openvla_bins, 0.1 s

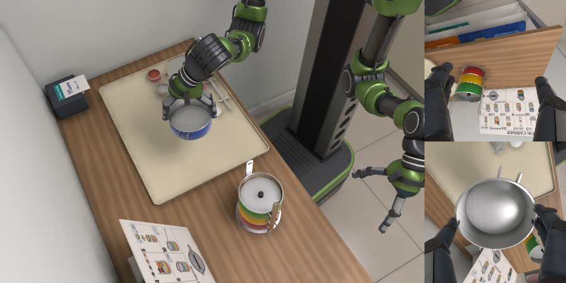R -65 -79 1115, 3 53 85, 99 -11 3, 119, tips 0 -68 146, 12 68 147, -12 67 147. L 402 147 994, -38 56 74, 19 83 -53, 126, tips 0 75 145, 12 -74 147, -12 -74 147. Base. Camera 1139, -4 -53 -85

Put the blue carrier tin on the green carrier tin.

140 136 114 129 123 118 210 128 128 128 128 128 128 128 128 128 128 128 128 128 128 128 255 128 128 128 128 128 128 128 128 128 128 128 128
